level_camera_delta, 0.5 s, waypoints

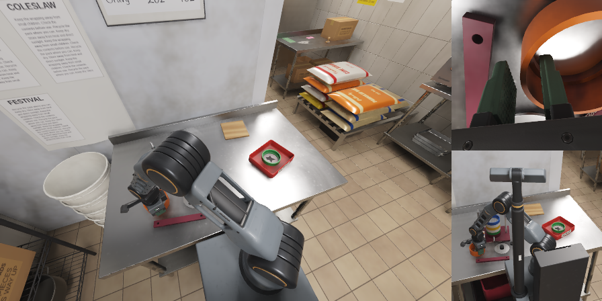R -286 701 291, 0 100 0, -58 0 82, 26. Base. Head -18 48. Camera 747, 0 75 66, 100 0 0

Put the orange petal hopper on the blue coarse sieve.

R500500500500500500474 B500500500
